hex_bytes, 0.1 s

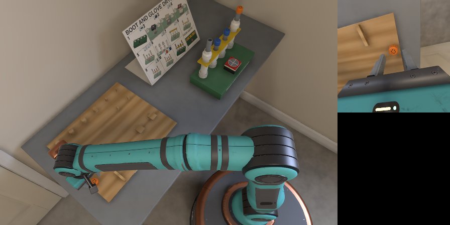R -290 921 236, 0 100 0, -61 0 -79, 47. Base. Camera 989, 0 87 50, 100 0 0

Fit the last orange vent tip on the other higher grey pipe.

7FF800814800800800938800800800
